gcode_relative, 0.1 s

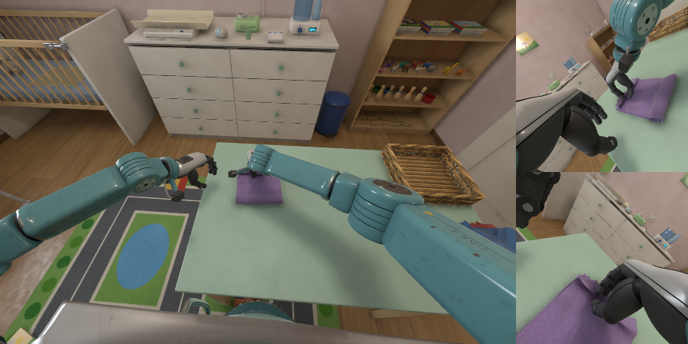R 578 63 798, 2 4 -100, 98 18 3, 16, tips 16 36 120, 21 62 123, 4 73 124. L 488 196 871, 14 -20 -97, -90 38 -21, 36, tips 15 -21 124, 21 -73 125, 4 -72 125. Base. Camera 136 6 1375, 61 5 -79, 9 -100 0

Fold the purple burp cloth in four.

T1 G91 G1 X1.6 Y0.5 Z0.7 A0.0 B0.0 C0.0 S50.5
